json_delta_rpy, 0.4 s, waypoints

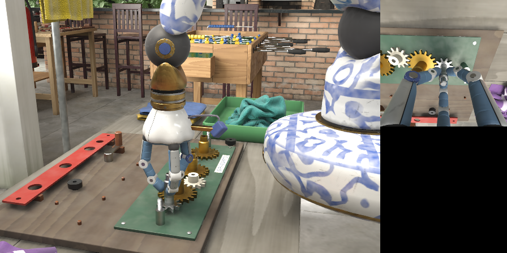R 389 145 74, 1 -1 -100, 47 89 0, 12, tips 0 -14 146, 12 7 146, -12 7 146. Base. Camera 170 784 397, 26 -92 -30, -96 -27 0

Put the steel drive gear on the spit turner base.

{"arm": {"position": {"x": 0.2, "y": 0.2, "z": -4.1}, "rotation": {"roll": 0.3, "pitch": 0.0, "yaw": 0.3}, "grip": 0.00, "thumb": {"thumb_x": 0.0, "thumb_y": 4.0, "thumb_z": -2.0}, "index": {"index_x": -5.0, "index_y": -3.0, "index_z": -3.0}, "middle": {"middle_x": 5.0, "middle_y": -4.0, "middle_z": -3.0}}}
